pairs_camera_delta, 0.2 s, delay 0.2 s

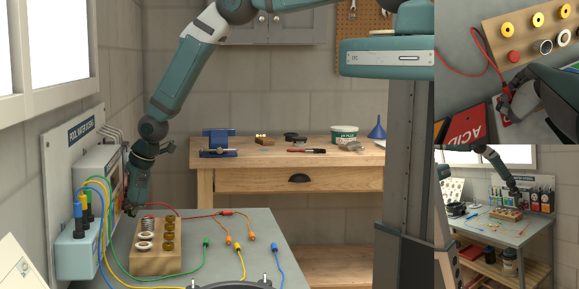R -242 154 1371, -55 45 70, 12 87 -47, 0, tips 21 37 105, 18 60 107, 6 45 63. Base. Camera 463, 0 -99 -17

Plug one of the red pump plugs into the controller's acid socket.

position x=-13 y=-4 z=+2 rotation rx=+0.1 ry=-1.5 rz=-1.5 grip=-1 thumb thumb_x=+1 thumb_y=+25 thumb_z=-18 index index_x=+6 index_y=-25 index_z=-19 middle middle_x=+0 middle_y=+0 middle_z=+0 | base forward=+0 left=+0 turn_left=+0.0
